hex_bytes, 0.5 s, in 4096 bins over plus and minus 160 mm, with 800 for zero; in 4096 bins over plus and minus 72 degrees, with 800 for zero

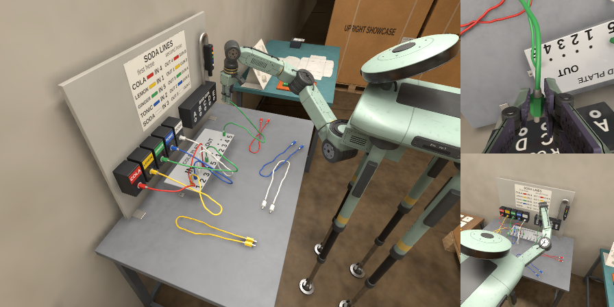R -18 624 1122, -9 99 7, -63 0 -77, 17. Base. Camera 915, -1 66 75, 100 1 0

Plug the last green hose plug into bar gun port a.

6B8CD6A827C67CF62FFF4800800800
